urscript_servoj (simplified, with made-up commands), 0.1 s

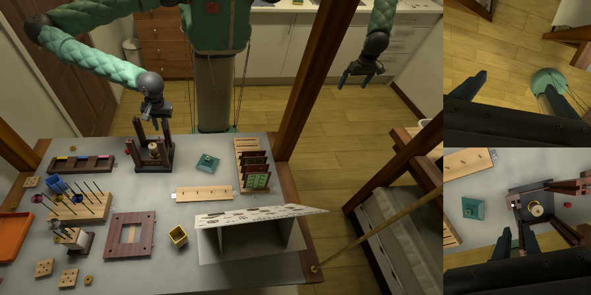R joints 75 64 -88 122 -102 84 64, 629 -304 241, 0 0 -100, -9 -100 0, 23. L joints 17 108 -39 126 92 -63 27, 478 598 284, 0 0 -100, 0 -100 0, 110. Torso joints 829. Base. Camera 1317 -161 937, -62 10 -78, 12 99 3
right: servoj([1.3154, 1.1112, -1.5354, 2.1340, -1.7807, 1.4661, 1.1220])
right: rq_move(202)
left: servoj([0.2882, 1.8776, -0.6800, 2.1951, 1.5981, -1.0924, 0.4726])
left: rq_move(0)
set_torso([0.829])
set_base([0.000, 0.000, 0.0000])

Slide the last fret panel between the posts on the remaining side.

right: servoj([1.3544, 1.0498, -1.5178, 2.1440, -1.7523, 1.5360, 1.0536])
left: servoj([0.2878, 1.8765, -0.6794, 2.1936, 1.5984, -1.0932, 0.4717])
